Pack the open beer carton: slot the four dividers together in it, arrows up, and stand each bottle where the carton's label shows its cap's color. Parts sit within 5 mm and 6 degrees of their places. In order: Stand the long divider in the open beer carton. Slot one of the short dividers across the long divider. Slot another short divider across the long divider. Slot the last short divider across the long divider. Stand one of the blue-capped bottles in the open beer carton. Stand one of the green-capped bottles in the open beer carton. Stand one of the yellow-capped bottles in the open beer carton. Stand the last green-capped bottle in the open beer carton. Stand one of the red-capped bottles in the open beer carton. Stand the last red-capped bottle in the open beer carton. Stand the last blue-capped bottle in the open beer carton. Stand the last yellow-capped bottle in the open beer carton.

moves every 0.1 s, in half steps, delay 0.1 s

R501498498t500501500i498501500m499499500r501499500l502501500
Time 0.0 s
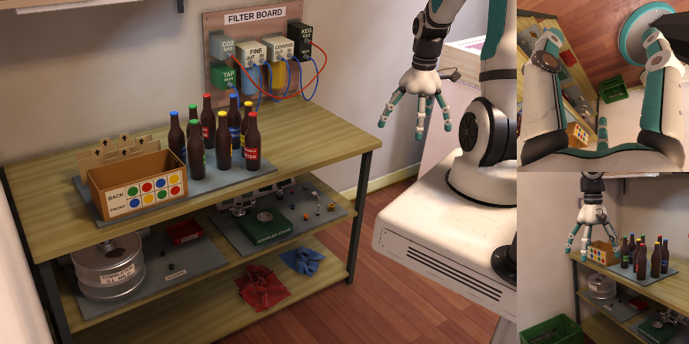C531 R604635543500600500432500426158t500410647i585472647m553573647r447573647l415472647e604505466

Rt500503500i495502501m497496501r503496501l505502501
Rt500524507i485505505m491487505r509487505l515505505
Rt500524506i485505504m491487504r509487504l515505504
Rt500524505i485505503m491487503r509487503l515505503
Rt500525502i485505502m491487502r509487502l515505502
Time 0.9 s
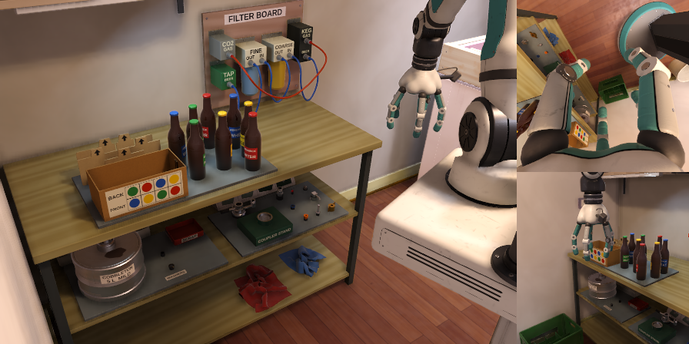C531 R604634543500600500432500427086t500462653i556482652m534546652r466546652l444482652e604505466

Rt500516494i496501499m491488499r509488499l504501499
Ri496501499m491488498r509488498l504501499
Ri496501499m492489498r508489498l504501499
Ri496501499m492490498r508490498l504501499
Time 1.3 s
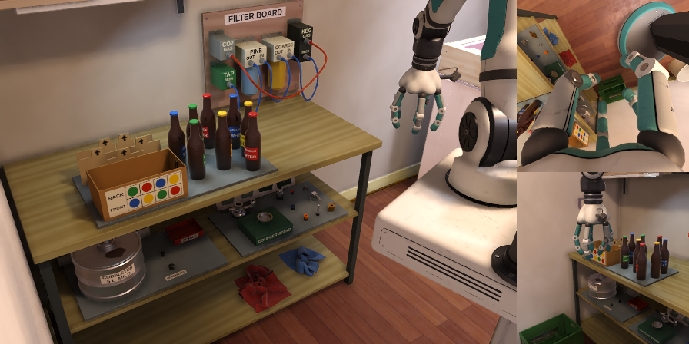C531 R604634543500600500432500427050t500481647i551484651m523532651r477532651l449484651e604505466

Ri496501498m493491498r507491498l504501498
Ri496501498m493491498r507491498l504501498
R502498497i496501498m494491498r506491498l504501498
Ri496501498m495492498r505492498l504501498
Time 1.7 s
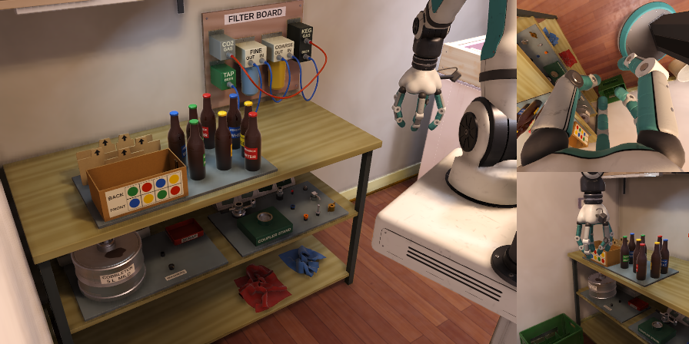C531 R604634543500600500432500426031t500481647i545485649m515521649r485521649l455485649e604505466

Ri496502498l504502498
hold
Rm499499499r501499499
hold
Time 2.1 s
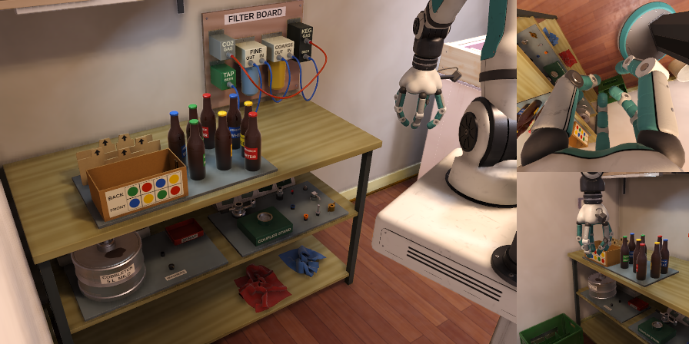C531 R605634543500600500432500427021t500481647i541487647m511514647r489514647l459487647e604505465

B503499500
B509498500
B515497500
B521496500
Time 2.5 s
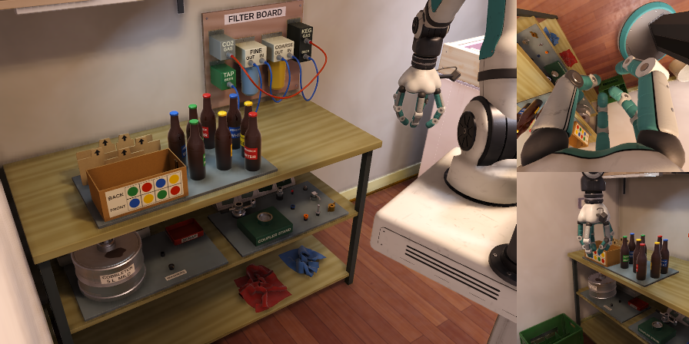C531 R602634546500600500432500427020t500481647i541487647m511514646r489514646l459487647e602505468

B526495500
B531494500
B536493500
B540492500
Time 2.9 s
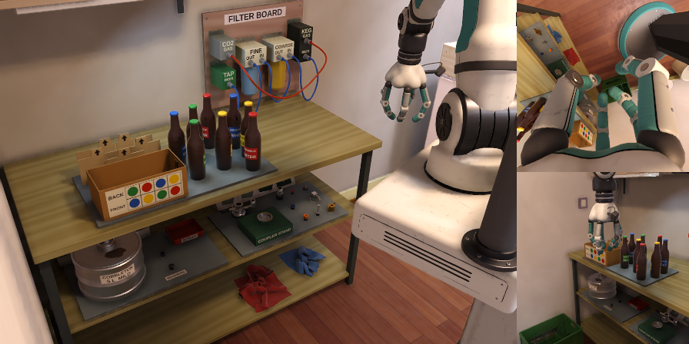C531 R595634556500600500432500427020t500481647i541487647m511514646r489514646l459487647e594505479

B544491500
B548491500
B551490500
B553490500
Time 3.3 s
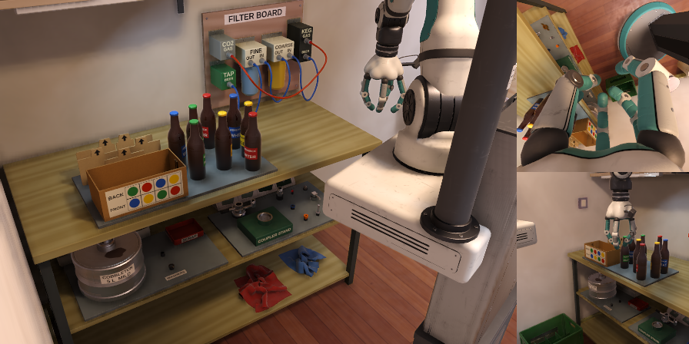C531 R583634572500600500432500427020t500481647i541487647m511514646r489514646l459487647e582505495

B555489500
B556489499
B556489499
B556489500
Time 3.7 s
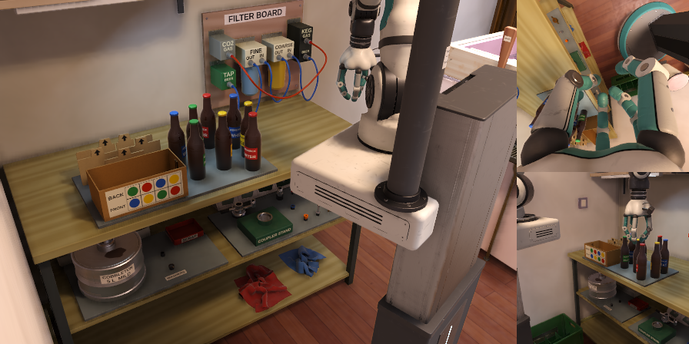C531 R569634592500600500432500427020t500481647i541487647m511514646r489514646l459487647e568505515

B556489500
B555489500
B552490500
B550490500
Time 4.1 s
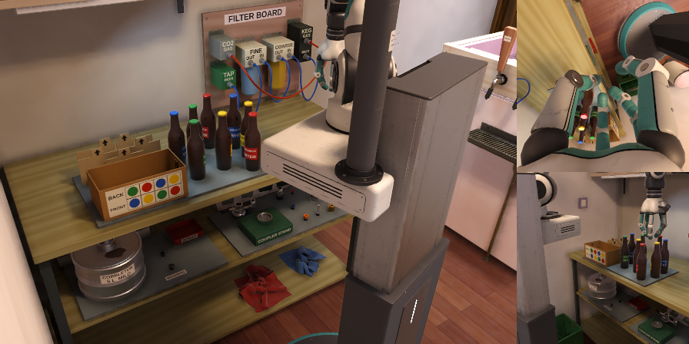C531 R553635614500600500432500427020t500481647i541487647m511514646r489514646l459487647e554505534

B547491500
B543491500
B539492500
B534493500
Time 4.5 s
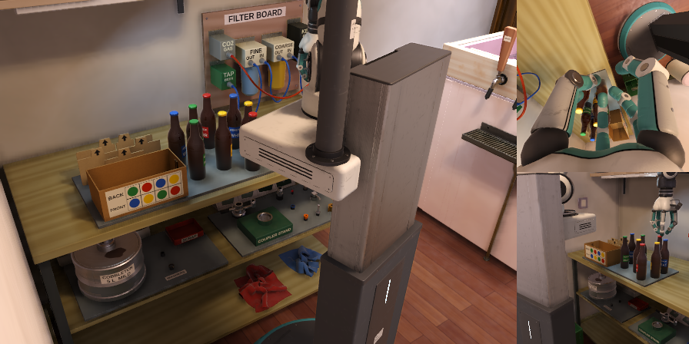C531 R542634628500600500432500427020t500481647i541487647m511514646r489514646l459487647e542505550

B530494500
B524495500
B519496500
B513498500
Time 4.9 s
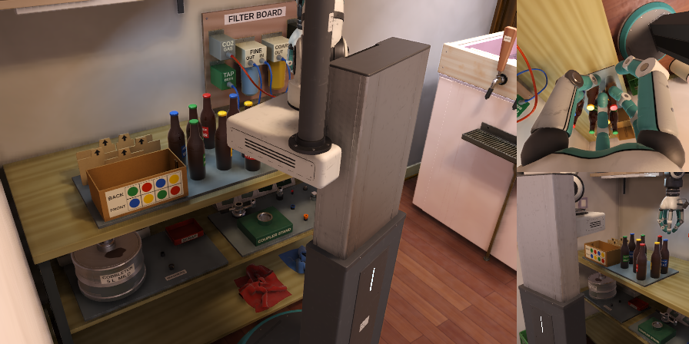C531 R537635636500600500432500427020t500481647i541487647m511514646r489514646l459487647e536505558

B507499500
hold
hold
hold
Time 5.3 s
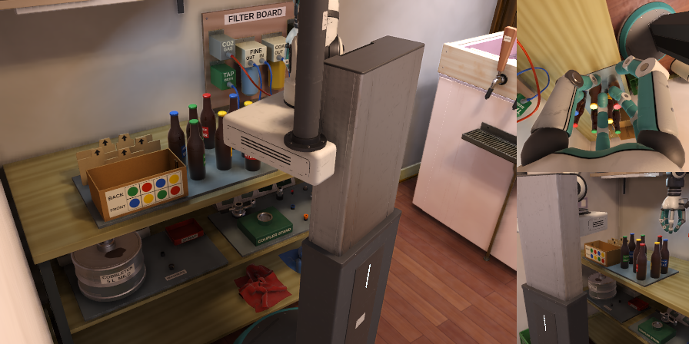C531 R536634637500600500432500427020t500481647i541487647m511514646r489514646l459487647e535505560

hold
hold
hold
hold
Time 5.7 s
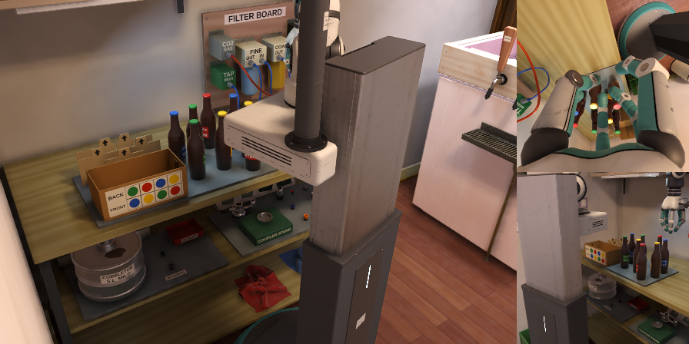C531 R536634637500600500432500427020t500481647i541487647m511514646r489514646l459487647e535505560

hold
R486496496500504500500
R469496493500510500500
R440496488500518500500
R417496484500526500500
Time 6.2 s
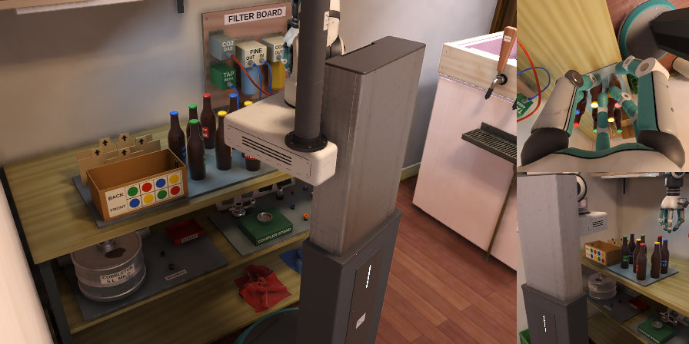C531 R531634636500600500428500430020t500481647i541487647m511514646r489514646l459487647e533505559

R399496482500532500500
R391498480500534500500
R389502479502536501500
R390504477501536503500
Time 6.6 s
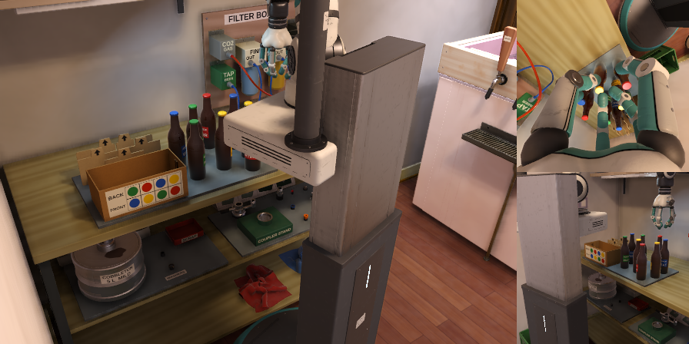C531 R506634632501600500412501452020t500481647i541487647m511514646r489514646l459487647e526505558

R390506477499536502500
R390508477499536502500
R390514477501536503500
R392516478501536503500
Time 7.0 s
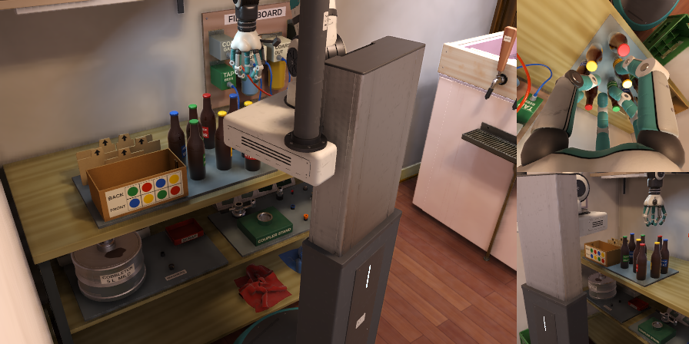C531 R482636628501600500403501476020t500481647i541487647m511514646r489514646l459487647e517507559

R393520476499536502500
R393522476499536502500
R396526476501536503500
R398530477501536503500
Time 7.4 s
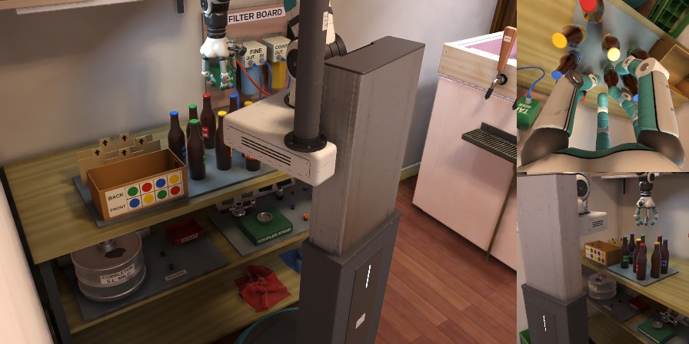C531 R462641624501600500400501499020t500481647i541487647m511514646r489514646l459487647e506512562

R397534479500536500500
R398536480500536500500
R397538481501536503500
R399540482501536503500
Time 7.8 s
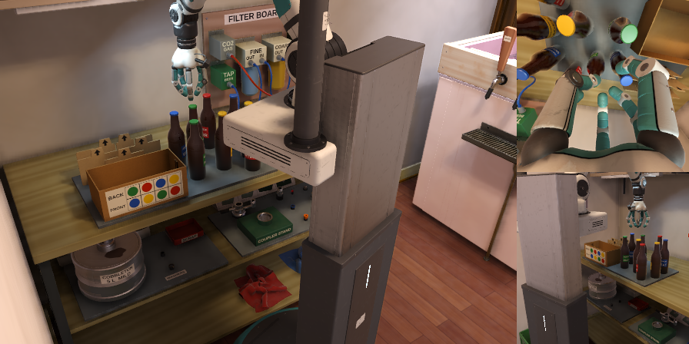C531 R439648620501600500403501526020t500481647i541487647m511514646r489514646l459487647e492520566

R401542483499536502500
R401544486499536502500
R402546489501536503500
R402546489501536503500
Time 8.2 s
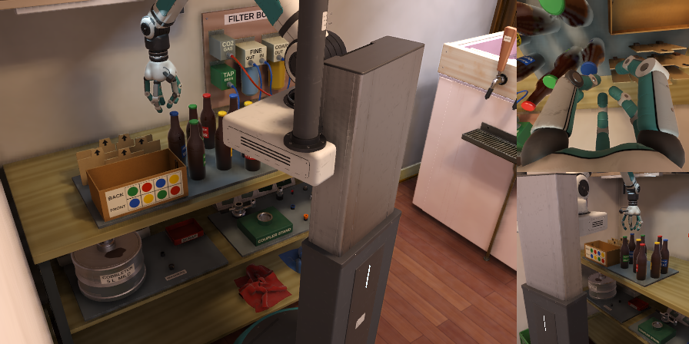C531 R417658617501600500414501551020t500481647i541487647m511514646r489514646l459487647e478533568

R402548489501536503500
R402548489502536501500
R404550490500534500500
R407548492501534503500
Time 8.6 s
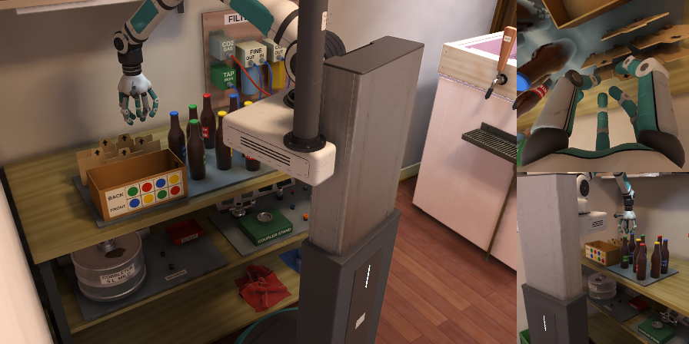C531 R395669615501600500430501572020t500481647i541487647m511514646r489514646l459487647e465552569

R422544494501530503500
R440534495501524503500
R464520498501514503500
R484508500501506503500
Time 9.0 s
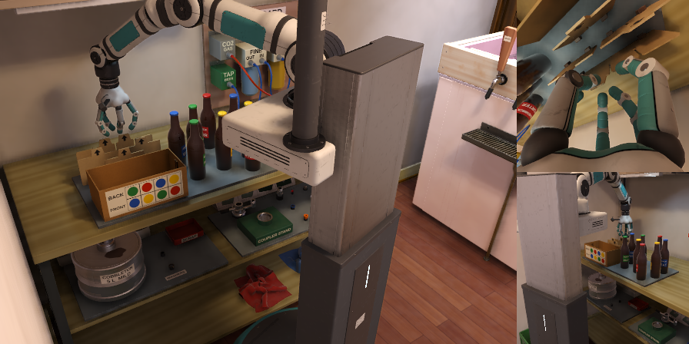C531 R379678613501600500446500584020t500481647i541487647m511514646r489514646l459487647e459570568

hold
hold
R503496499500500500500
R503498499
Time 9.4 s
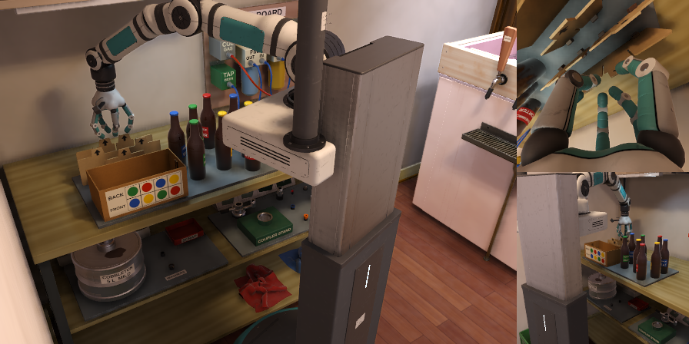C531 R378678613500600500447500585020t500481647i541487647m511514646r489514646l459487647e458571568

hold
hold
hold
R505496503
hold
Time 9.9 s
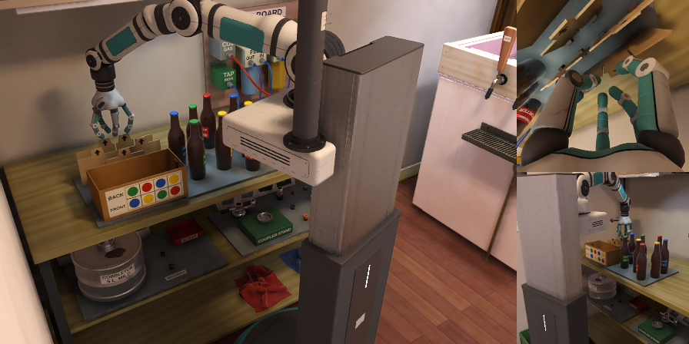C531 R378678613500600500447500585020t500481647i541487647m511514646r489514646l459487647e458571568

R506496501
hold
hold
hold
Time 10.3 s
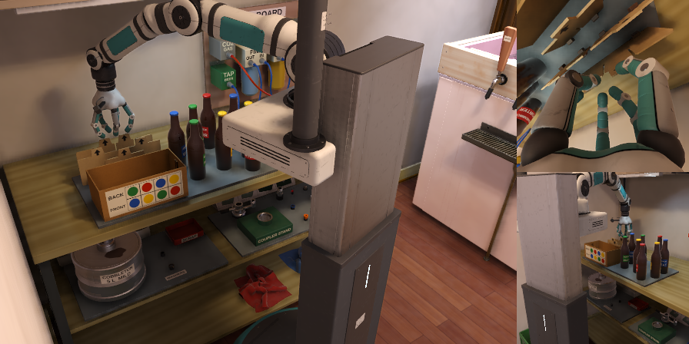C531 R378678614500600500447500585020t500481647i541487647m511514646r489514646l459487647e458571568

R503506499
R502514497
R502528497
R503540499
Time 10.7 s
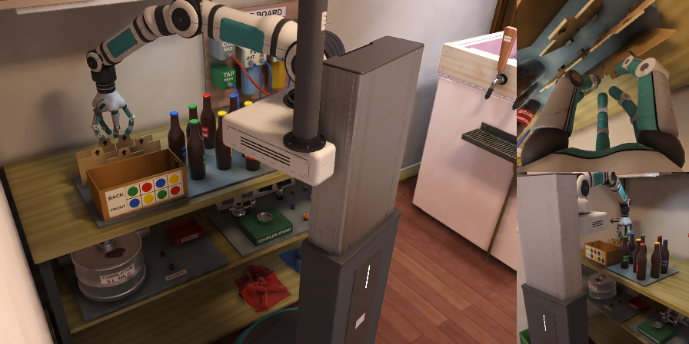C531 R378682613500600500447500585020t500481647i541487647m511514646r489514646l459487647e458573568

R504550500
R503546499
R503534499
R503520499
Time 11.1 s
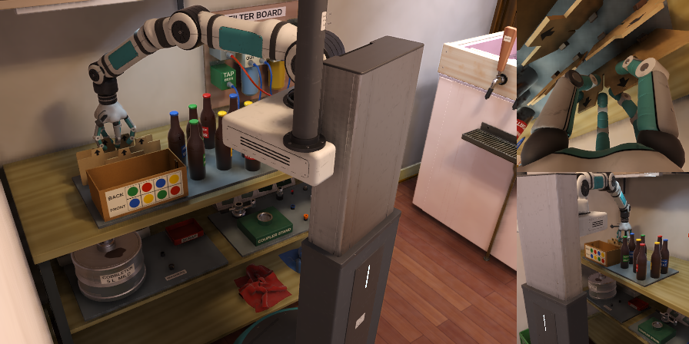C531 R378692613500600500447500585020t500481647i541487647m511514646r489514646l459487647e457582569

R504508500
hold
hold
hold
Rt500511499m494492496r506492496
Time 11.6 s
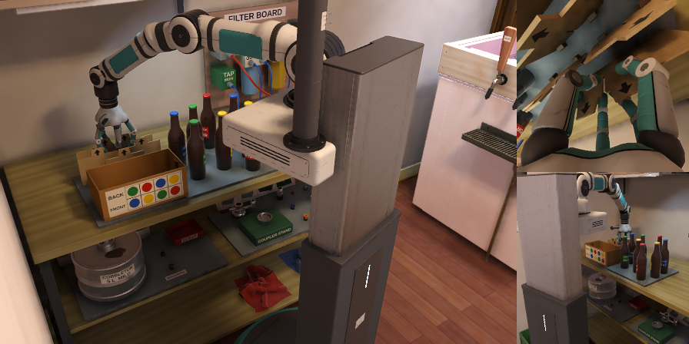C531 R378693613500600500447500585020t500481647i541487647m511514646r489514646l459487647e457583569

hold
Rt500512497m494492496r506492496
Rt500508497m494492496r506492496
Rt500510496m494493496r506493496
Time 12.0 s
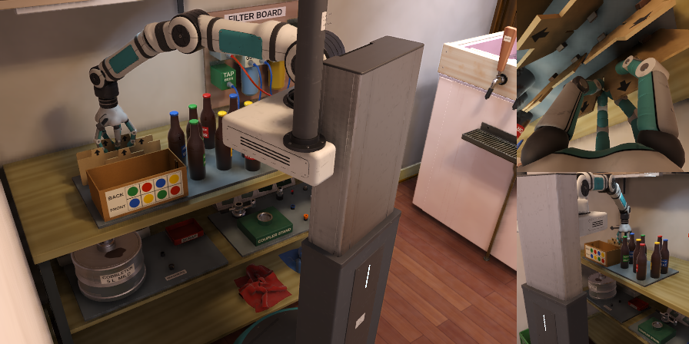C531 R378693613500600500447500585003t500492646i541487647m507508644r493508644l459487647e457583569

Rt500513494m493492495r507492495
Rm492492493r508492493
Rm492491493
Rt500511493m492491492r509491492
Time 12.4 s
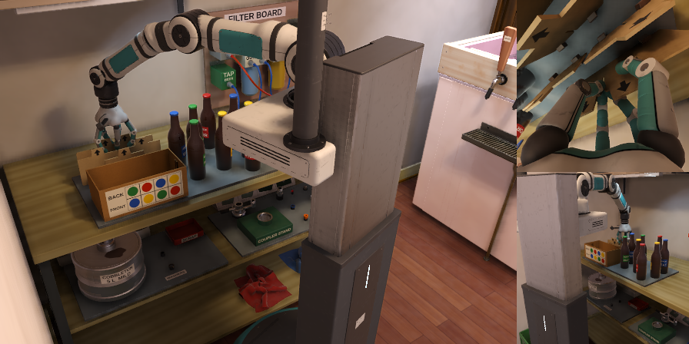C531 R378693613500600500447500585001t500493646i541487647m506507644r494507644l459487647e457583569

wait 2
R503486499
R503472499
R503446499
R504426498
R503406495
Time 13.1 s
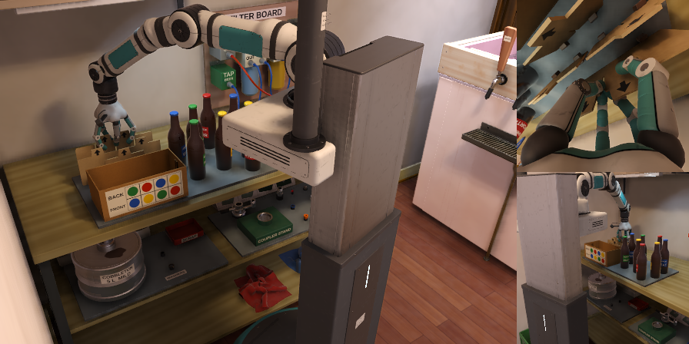C531 R378683613500600500447500585001t500493646i541487647m506507644r494507644l459487647e458574568

R505400487
R506400474
R511410458
R520428438500498500500
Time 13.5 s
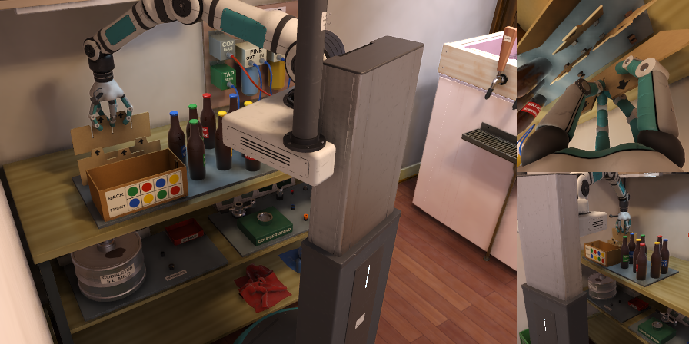C531 R379663608500600500447500585001t500493646i541487647m506507644r494507644l459487647e461556564

R533446424498494499500
R546468418498492499500
R554484416500490500500
R561500415500490500500
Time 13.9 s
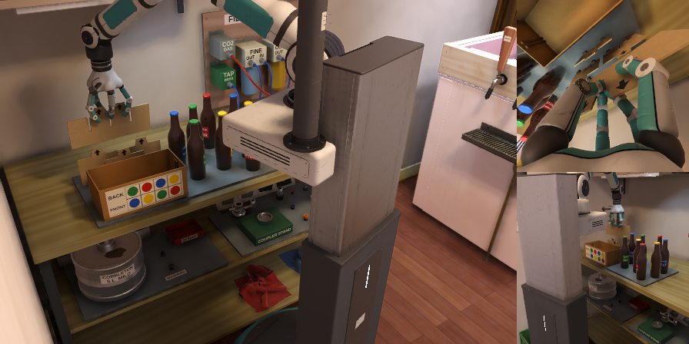C531 R386656593500600500443500582001t500493646i541487647m506507644r494507644l459487647e467538555

R566508420498488499500
R568518424498488499500
R567524430498490499500
R557524443500492500500
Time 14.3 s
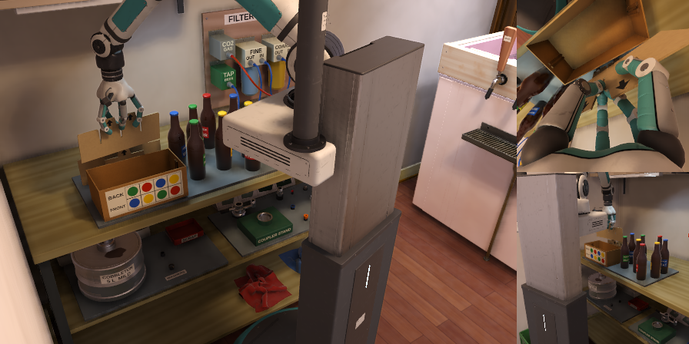C531 R400659574500600500436500577001t500493646i541487647m506507644r494507644l459487647e472528548

R543520458500494500500
R526514476
R513508489498498499500
R506502497
